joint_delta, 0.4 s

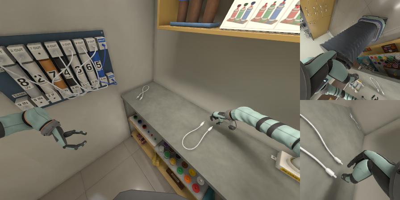R joints 46 65 -57 69 104 -42 -27, 563 -410 945, 12 -16 -98, 79 61 0, 14, tips 13 21 104, 13 57 105, 5 37 63. L joints 18 98 -40 106 -55 85 -52, 319 334 1067, 43 -80 -41, 86 24 45, 25, tips 13 -20 104, 18 -59 105, 3 -58 105. Torso joints 361. Base. Head 4 38. Camera 93 6 1503, 77 5 -64, 7 -100 0

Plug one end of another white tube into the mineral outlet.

R473457512451501528439499t500501500i500501500m500500500 L501499500500499500501500t500501500i500499500 B500500500
